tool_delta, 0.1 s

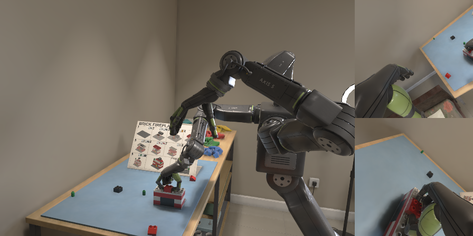R -22 533 1153, -1 100 0, -97 -1 24, 16, tips 18 26 105, 17 69 107, 6 45 62, -10 43 56, -22 41 51. L 56 182 794, 0 100 0, 96 0 -29, 96, tips 15 12 123, 21 -106 124, 4 -106 125, -13 -107 122, -28 -104 102. Base. Camera 1410, 1 18 98, 100 -3 0

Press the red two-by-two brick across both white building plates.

R499500499501500500504t500496500i500503500m500500501r500499500l500500500 L500499500 B500500500
